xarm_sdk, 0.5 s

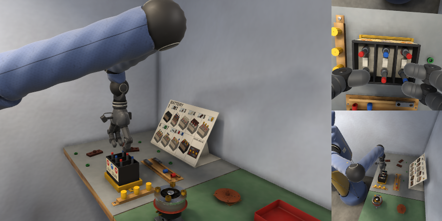R 604 -266 156, 0 0 -100, 28 96 0, 47, tips 0 -36 158, 15 34 160, -15 34 160. Base. Camera -54 -1042 558, 76 61 -23, 63 -78 1
arm.set_servo_cartesian([603.9, -266.3, 155.9, -179.8, -0.2, 163.6])
arm.set_gripper_position(264)
arm.move_thumb(0.0, -35.9, 158.5)
arm.move_index(15.2, 33.7, 160.4)
arm.move_middle(-15.2, 34.1, 160.2)
base.move(0.0, 0.0, 0.0)

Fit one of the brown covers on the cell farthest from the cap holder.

arm.set_servo_cartesian([633.4, -162.3, 128.8, -179.7, -0.4, 167.9])
arm.set_gripper_position(268)
arm.move_thumb(0.0, -36.3, 158.5)
arm.move_index(15.2, 34.1, 160.4)
arm.move_middle(-15.2, 34.4, 160.1)
